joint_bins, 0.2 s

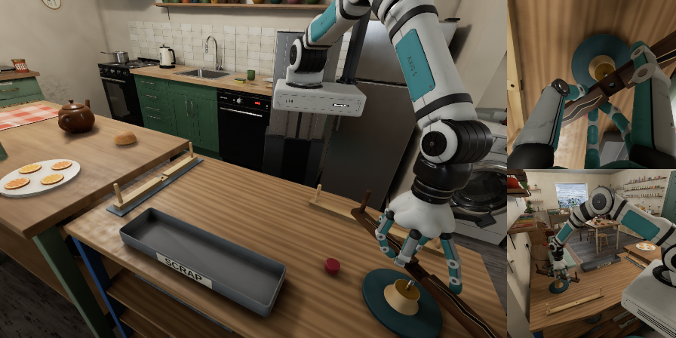R joints -19 52 80 1 44 82, 666 217 114, 5 2 -100, 45 -89 0, 25, tips 0 -21 146, 89 -29 145, 9 18 145, -9 18 145, -89 -29 145. Torso joints 822. Camera 1040 -64 510, -85 -10 -52, -15 99 4

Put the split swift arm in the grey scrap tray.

128 128 128 128 128 128 17 128 128 128 128 128 128 129 128 129 127 128 129 128 128 128 128
